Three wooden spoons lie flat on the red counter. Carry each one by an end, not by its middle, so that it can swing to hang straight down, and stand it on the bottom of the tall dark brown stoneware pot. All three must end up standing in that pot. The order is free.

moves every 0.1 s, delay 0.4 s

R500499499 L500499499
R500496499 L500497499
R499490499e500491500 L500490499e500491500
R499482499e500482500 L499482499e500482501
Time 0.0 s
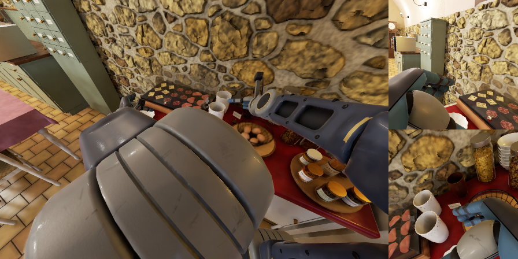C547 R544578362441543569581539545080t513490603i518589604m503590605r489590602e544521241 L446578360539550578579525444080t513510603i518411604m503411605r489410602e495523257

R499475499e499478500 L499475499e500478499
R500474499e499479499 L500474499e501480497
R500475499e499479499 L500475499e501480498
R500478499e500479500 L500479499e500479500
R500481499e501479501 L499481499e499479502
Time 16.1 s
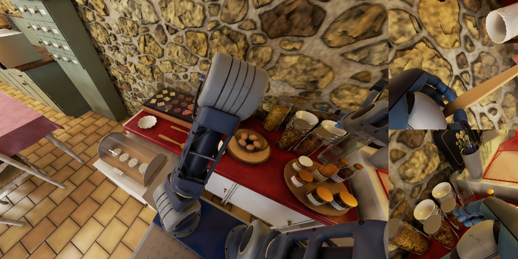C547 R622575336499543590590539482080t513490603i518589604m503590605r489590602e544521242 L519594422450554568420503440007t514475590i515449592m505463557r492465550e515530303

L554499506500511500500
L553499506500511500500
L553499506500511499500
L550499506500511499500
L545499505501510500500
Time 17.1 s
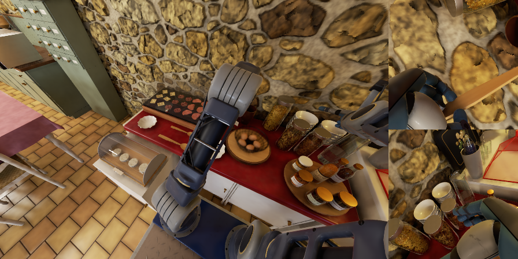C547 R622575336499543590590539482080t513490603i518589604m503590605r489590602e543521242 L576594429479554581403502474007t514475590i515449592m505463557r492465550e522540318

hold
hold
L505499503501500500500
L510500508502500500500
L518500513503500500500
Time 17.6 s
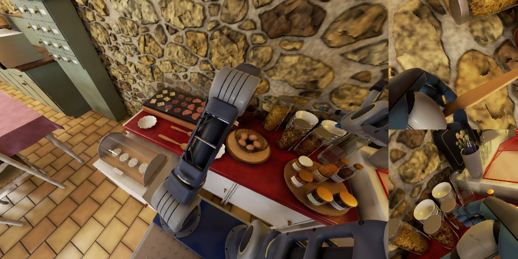C547 R621575336499543590590539482080t513490603i518589604m503590605r489590602e543521242 L582593430483555582402503478007t514475590i515449592m505463557r492465550e523543321

L523500518504500500500
L528500522504500500500
L530501524504500500500
L530503524504501500500t500498499
L527508522504501500500
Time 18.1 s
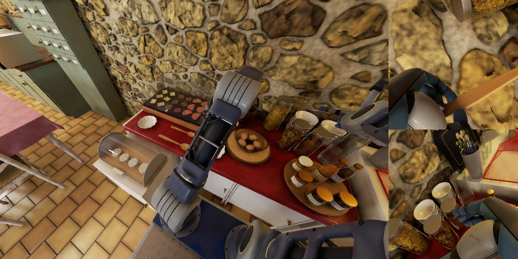C547 R622575336499543590590539482080t513490603i518589604m503590605r489590602e543521242 L588594435483552584402503478007t514475590i515449592m505463557r492465550e527547324

L520517517t500497499
L515527512t500496499i501504498m500500499
L508534507t500497499r500500499
L502539502i501503499
L499539501m500500501r500500501
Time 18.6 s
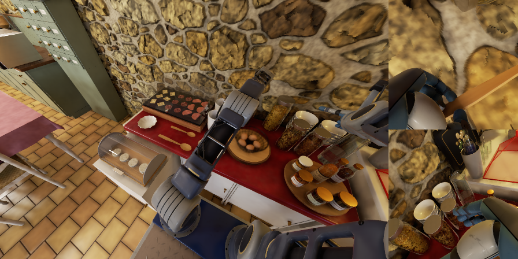C547 R622575336499543590590539482080t513490603i518589604m503590605r489590602e543521242 L603597448484547587402504479007t514475590i515449592m505463557r492465550e536568336

L498541502i500503499r500500501
L498540503
L498538503
L498533503
L499526502
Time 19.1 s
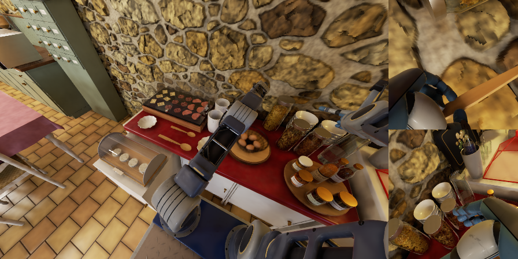C547 R621575336499543590590539482080t513490603i518589604m503590605r489590602e543521242 L606617451484546587402505479006t514475590i515449592m505463556r492465550e541582340

L499519501501500500500
L498515502502500500500
L498511505502500500500
L498508508503499501500
L496504511504499501500
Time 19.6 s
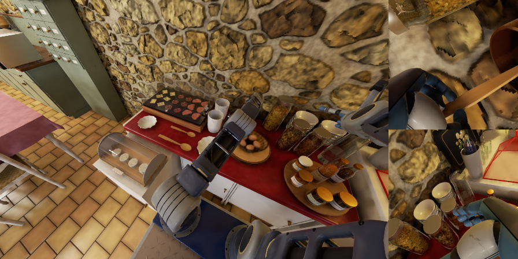C547 R621575336499543590590539482080t513490603i518589604m503590605r489590602e543521242 L606635453484546587402505479006t514475590i515449592m505463557r492465551e544593341

L497503511504500501500
L497501507
L499500501501500500500
L499499499
hold
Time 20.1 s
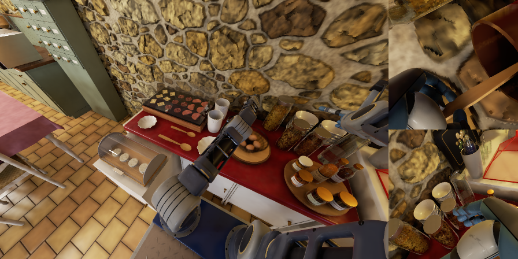C547 R621575336499543590590539482080t513490603i518589604m503590605r489590602e543521242 L605640457483541589402505479006t514475590i515449592m505463557r492465551e544603343

Lt500498500i500502499
Lt500499500i500501500
Lt500501500i500499500
Lt500503500i500497500
Lt500505500i500495500
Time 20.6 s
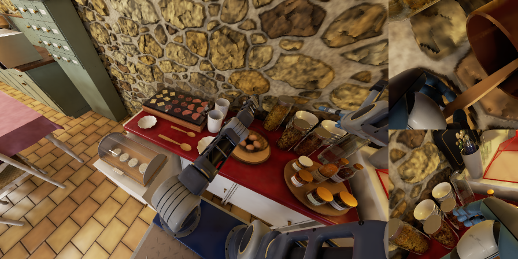C547 R621575336499543590590539482080t513490603i518589604m503590605r489590602e543521242 L604641458482540590402505479006t513475590i515449592m505463557r492465551e543607345

Lt500506500i499493500m500500502r500501502
L499498499t501502500i499495500m500500504r500501503
Lr500501504
L500497498m500500503r500500503
L501495494
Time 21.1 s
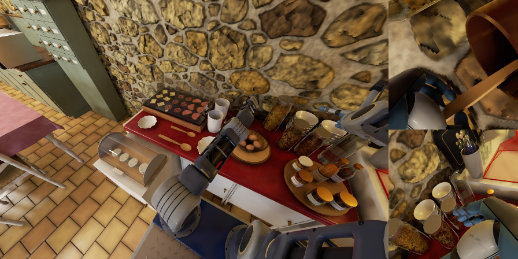C547 R621575336499543590590539482080t513490603i518589604m503590605r489590602e543521242 L604641458482540590402505479013t513479591i515444592m505463557r492465551e543607345

L502491488
L502483479
L500476472499498500500
L488473468497497499500
L473475469496496499500
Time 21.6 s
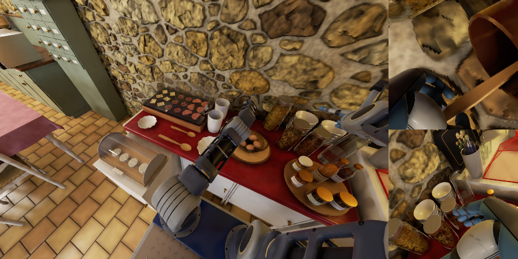C547 R621575336499543590590539482080t513490603i518589604m503590605r489590602e543521242 L605640457483540590402505479016t514480591i514441592m505463562r492466555e544605344

L460481476495494499500
L452487483494493499500
L448490488493493499500
L448491489493493498500
L448492489493493498500
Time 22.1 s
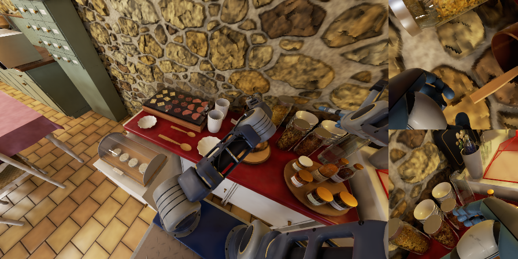C547 R621575336499543590590539482080t513490603i518589604m503590605r489590602e543521242 L598628442479544588403505475016t514480591i514441592m505463562r492466555e552580328

L448493489493493498500
L448493489493492497500
L448495489493492497500
L448496489494493497500
L448498489494493497500
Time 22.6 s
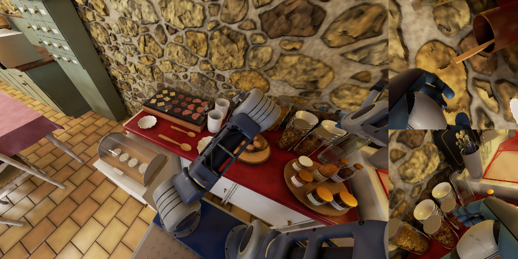C547 R622575336499543590590539482080t513490603i518589604m503590605r489590602e543521242 L570624436470555578408504462016t514480591i514441592m505463562r492466555e543559322

L448499489494492497500
L448500489494493497500
L448501489494493496500
L448502489494493496500
L448502488494493496500
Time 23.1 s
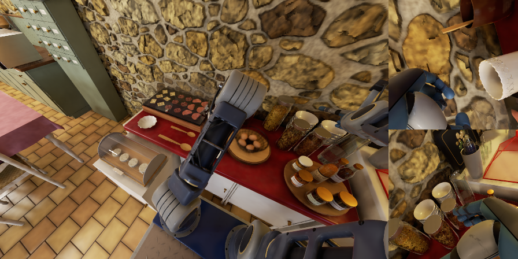C547 R621575336499543590590539482080t513490603i518589604m503590605r489590602e543521242 L542623430464565567414504449016t514480591i514441592m505463562r492466555e527546321

L447502488494492496500
L447502489494492496500
L448502489494493496500
L448503490495493495500
L448505490495493495500
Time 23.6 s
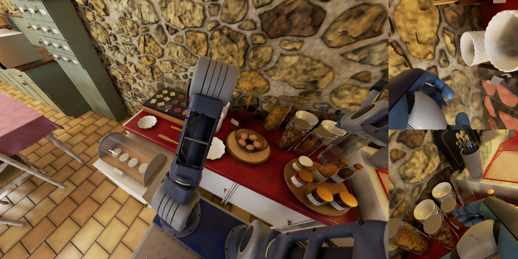C547 R622575336499543590590539482080t513490603i518589604m503590605r489590602e544521242 L514624424461574554422504438016t514480591i514441592m505463562r492466555e510537322

L448509492495493495500
L449513494495493495500
L451519498495493495500
L454524501496492494500
L460531506496492494500
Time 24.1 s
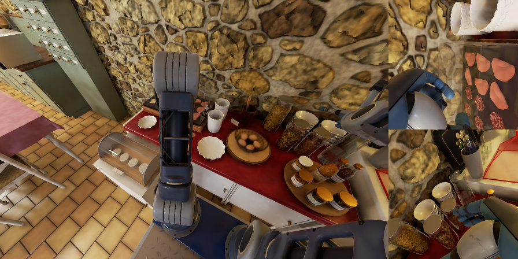C547 R622575336499543590590539482080t513490603i518589604m503590605r489590602e544521242 L486627419461582541431503427016t514480591i514441592m505463562r492466555e489533322

L467537510496493494500
L474542514496493495500
L479545517496493495500
L485547516497494495500
L487548514498495496500
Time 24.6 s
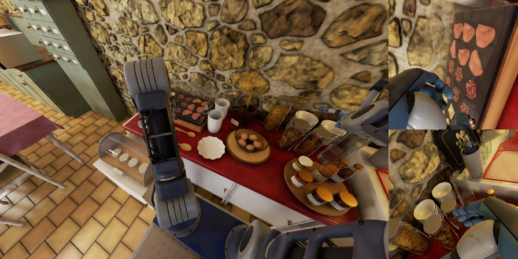C547 R622575336499543590590539482080t513490603i518589604m503590605r489590602e544521242 L462641420465589528442503418016t514480591i514441592m505463562r492466555e470539329

L492547511499497498500
L496545508500498498500
L500539505500499499500
L500532502
L501524501
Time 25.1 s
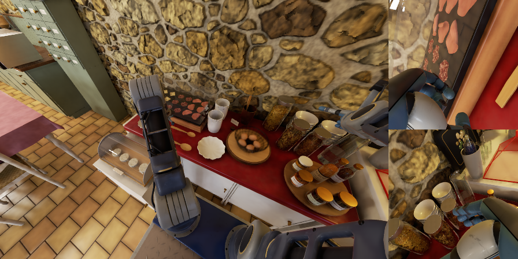C547 R622575336499543590590539482080t513490603i518589604m503590605r489590602e544521242 L453667428470594519452502412016t514480591i514441592m505463562r492466555e461558345

L501517500
L501509500
hold
hold
hold
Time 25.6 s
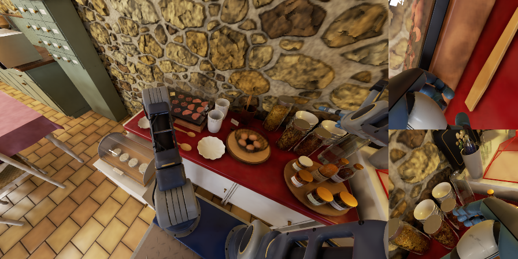C547 R622575336499543590590539482080t513490603i518589604m503590605r489590602e544521242 L453685430471594518453503412016t514480591i514441592m505463562r492466555e463573355

L501499499
L503500498
L504501498
L505502498
L504503498
L503503498
L502504498500499500500
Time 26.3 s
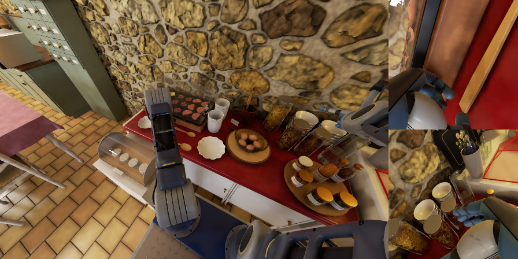C547 R622575336499543590590539482080t513490603i518589604m503590605r489590602e544521242 L454687430471594518453503412016t514480591i514441592m505463562r492466555e464575356

L501504499
L501504499
L500504499
L500505499
L499505499
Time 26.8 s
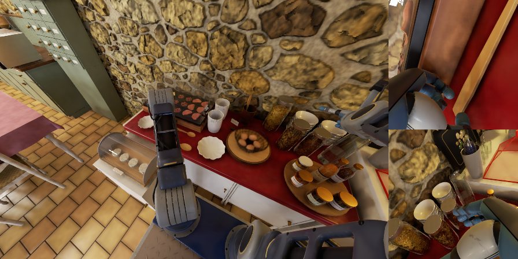C547 R622575336499543590590539482080t513490603i518589604m503590605r489590602e544521242 L456689429471594518454502411016t514480591i514441592m505463562r492466555e467576357

L500499499
hold
hold
hold
Li500501500
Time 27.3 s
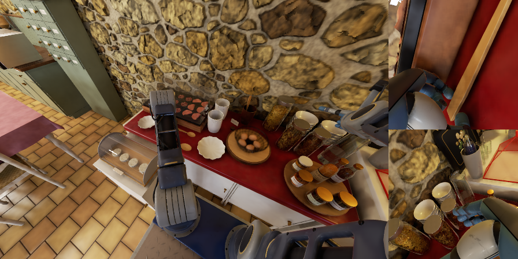C547 R622575336499543590590539482080t513490603i518589604m503590605r489590602e544521242 L456691429471594518454503411015t514480590i514441591m505463562r492466555e467578358

hold
Lt501495500i501505500
L499500499i501505500
L499502499i501505500
L500503499i500505500
Li500505500
L500503498i500505500
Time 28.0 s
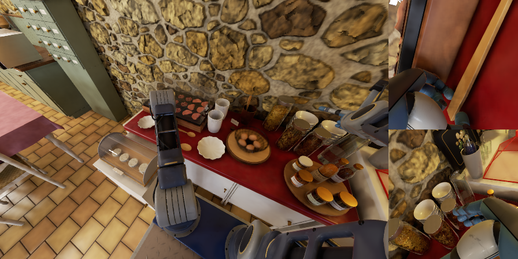C547 R622575336499543590590539482080t513490603i518589604m503590605r489590602e544521242 L456691429471594518454503411012t514478591i514443592m505463562r492466555e467578358

Lt500501500i500501500
Lt500498499i500503499m500500498r500500498
Lm500500497
Lt501496499i501504499r500500497
Lm500500497
Lr500500498
hold
L500500498m500500497r500500498
L501494497501500502500
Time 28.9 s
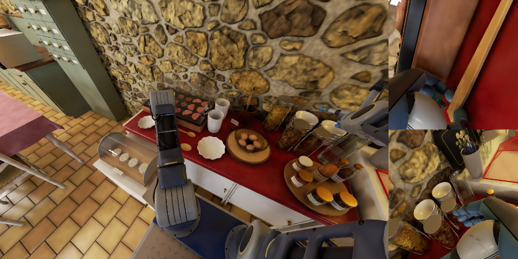C547 R622575336499543590590539482080t513490603i518589604m503590605r489590602e544521242 L456691430471594518454503411006t514475590i515448591m505463559r492466553e467578358

L502484497502500504500
L505470497503500506500t500498499i500503499m500500499r500499498
L507461496504500508500t500499500r500499499
L511458494505500511500m500500501r500499500
L514457492506500512500m500500502r500500501
L518456490507500513500t500498499
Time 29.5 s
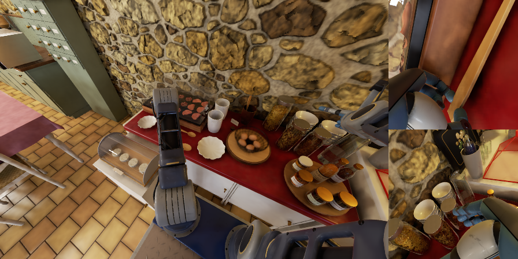C547 R622575336499543590590539482080t513490603i518589604m503590605r489590602e544521242 L456687429467592520454503411006t515475590i515448591m505463555r492466550e470575358

L521457489507499513500r500500501
L525460487507499514500t500497499i501504499
L525463487506499513500t500496499
L522468488505499510500m500500499r500500499
L518474489504500507500m500500498
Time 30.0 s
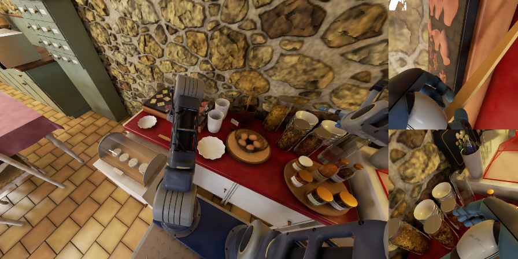C547 R622575336499543590590539482080t513490603i518589604m503590605r489590602e544521242 L463664425449581529453503412007t515475590i515449591m505463556r492465550e493560350

L514480491502500505500t500497499i500503499m500500499
L512483494501500503500
L512483495501500502500m500500501r500500501
L513481495502500503500m500500502
L515477496502501503500
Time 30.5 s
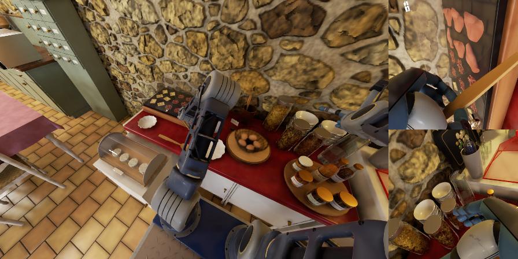C547 R622575336499543590590539482080t513490603i518589604m503590605r489590602e543521242 L474647419436567536453503412006t515475590i515449592m505463555r492465549e518553337

L519471498501503503500
L523464500501505503500
L527458501503506504500
L529455502503508504500
L531455502503509504500
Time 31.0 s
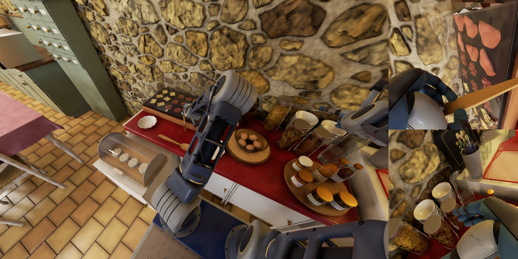C547 R622575336499543590590539482080t513490603i518589604m503590605r489590602e543521242 L482636417433563539452503412006t515475590i515449592m505463557r492465550e525549327

L532457503503510504500
L535461503502511503500
L538465503501511501500
L542469503501512500500
L546475504500512500500
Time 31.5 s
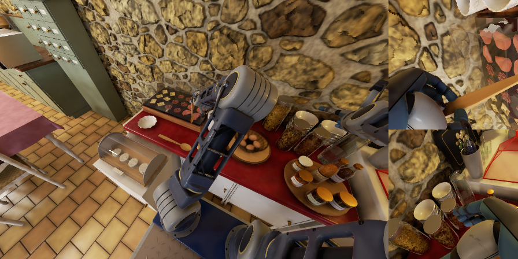C547 R622575336499543590590539482080t513490603i518589604m503590605r489590602e544521242 L497614419435556551440503420006t515475590i515449592m505463557r492465550e527540312

L548480504500512500500
L550485504500513500500
L550489504500513500500
L551494504500513499500
L552497504500512499500
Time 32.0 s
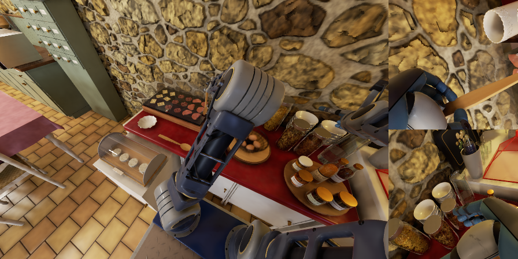C547 R622575336499543590590539482080t513490603i518589604m503590605r489590602e544521242 L520597422446555564424502435006t515475590i515449592m505463557r492465550e523534303

L551498504501512500500
L552499504501513500500
L551500504500513499500
L549499504500512499500
L544499504500511500500
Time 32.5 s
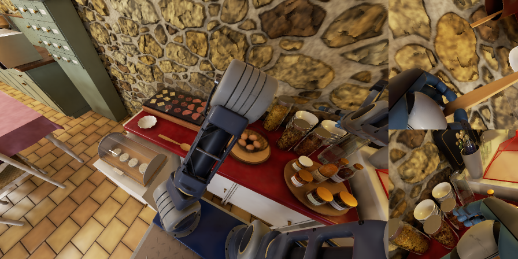C547 R622575336499543590590539482080t513490603i518589604m503590605r489590602e544521242 L549594425463555575411503454006t515475590i515449592m505463557r492465550e522534306

L537499503500509500500
L526499502500507500500
L516499500
L506499500500502499500
hold
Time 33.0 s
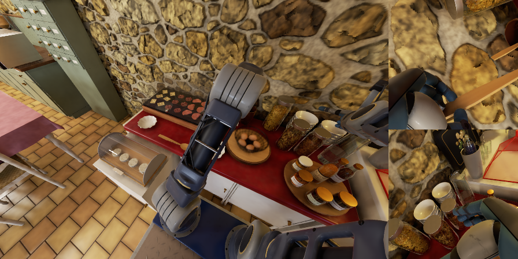C547 R622575336499543590590539482080t513490603i518589604m503590605r489590602e543521242 L575594427479555581404503474006t515475590i515449592m505463557r492465550e523539316

hold
hold
hold
hold
hold
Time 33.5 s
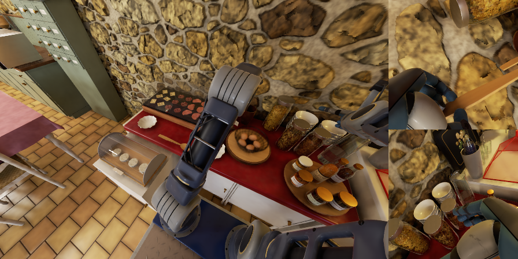C547 R622575336499543590590539482080t513490603i518589604m503590605r489590602e543521242 L582594428484555582402503479006t515475590i515449592m505463557r492465550e522542320

hold
L503499502
L508499507501500500500
L515500513
L521501518502500499500
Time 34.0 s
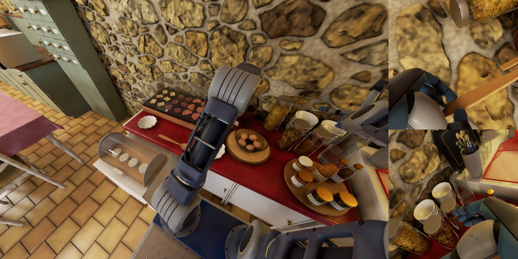C547 R622575336499543590590539482080t513490603i518589604m503590605r489590602e543521242 L582594428484555582402503479006t515475590i515449592m505463557r492465550e522542320

L526501521
L528501522502500499500
L528501524503500499500
L527503523i501504498
L524511520i501504497
